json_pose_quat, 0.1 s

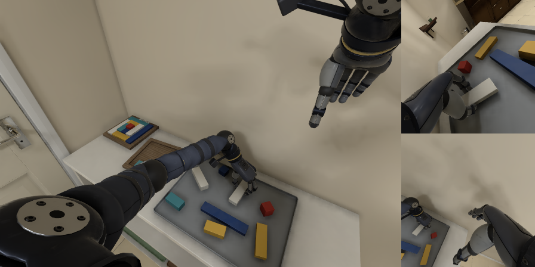R 506 55 1302, 0 0 -100, 100 0 0, 96, tips 15 -12 123, 21 106 124, 4 106 125, -13 107 122, -28 104 102. L 580 192 831, 0 -2 -100, 1 100 -2, 31, tips 15 -24 124, 23 -70 125, 6 -70 125, -9 -40 58, -21 -39 53. Base. Camera 119 52 1492, 62 47 -64, 60 -80 0
{"right": {"position": [0.506, 0.055, 1.302], "rotation": [0.000, -0.707, -0.707, 0.001], "gripper": 0.096, "thumb": [0.015, -0.012, 0.123], "index": [0.021, 0.106, 0.124], "middle": [0.004, 0.106, 0.125], "ring": [-0.013, 0.107, 0.122], "little": [-0.028, 0.104, 0.102]}, "left": {"position": [0.580, 0.192, 0.831], "rotation": [0.002, -0.005, -1.000, 0.009], "gripper": 0.031, "thumb": [0.015, -0.024, 0.124], "index": [0.023, -0.070, 0.125], "middle": [0.006, -0.070, 0.125], "ring": [-0.009, -0.040, 0.058], "little": [-0.021, -0.039, 0.053]}, "base": [0.000, 0.000, 0.000]}

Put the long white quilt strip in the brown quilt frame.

{"left": {"position": [0.579, 0.197, 0.857], "rotation": [0.002, 0.017, -1.000, 0.009], "gripper": 0.016, "thumb": [0.016, -0.034, 0.122], "index": [0.023, -0.064, 0.124], "middle": [0.006, -0.065, 0.124], "ring": [-0.010, -0.041, 0.056], "little": [-0.021, -0.040, 0.052]}}
